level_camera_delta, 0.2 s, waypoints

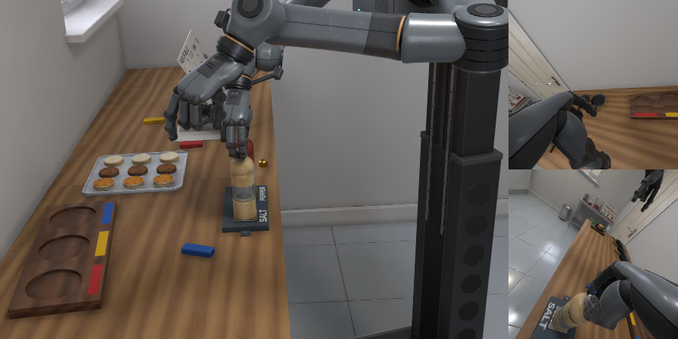R -61 573 1404, 0 100 0, -24 0 -97, 18, tips 16 30 123, 25 65 125, 6 65 125, -14 43 57. L -120 389 1057, -12 98 17, 77 -2 63, 46, tips 17 -4 124, 27 -88 125, 6 -44 75, -13 -40 66. Base. Camera 1610, -2 41 91, 100 6 0

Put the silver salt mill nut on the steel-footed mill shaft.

R501500500500541500485t501510498i499494498m500496498r500500500 L500500500500501500499t500500500i500500500m500500500r500500499 B500500500
